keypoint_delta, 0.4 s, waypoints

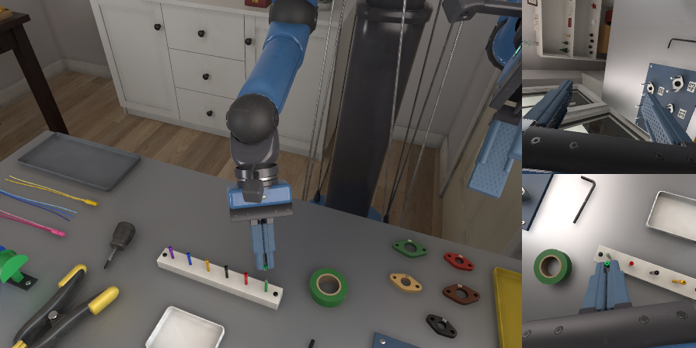R 7 490 342, 8 84 -54, -99 0 -15, 5. L 208 199 232, -43 58 -69, 25 81 52, 94. Camera 557, 0 67 74, 100 0 0

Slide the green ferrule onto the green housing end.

R502506484495500499504500501
